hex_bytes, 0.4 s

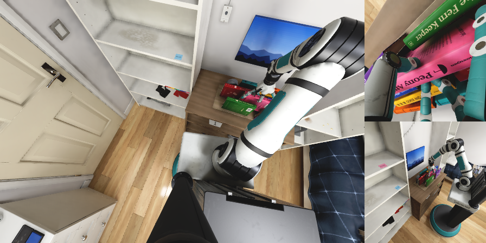R 532 721 457, 19 98 -8, 40 0 92, 23, tips 0 -27 146, 104 -34 137, 8 14 145, -8 14 146, -103 -33 138. Base. Camera 905, 0 93 36, 100 0 0

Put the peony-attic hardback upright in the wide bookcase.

7F58097D1800800800F208008008007AB82483281A7F98037E77F480285381F82F800800800
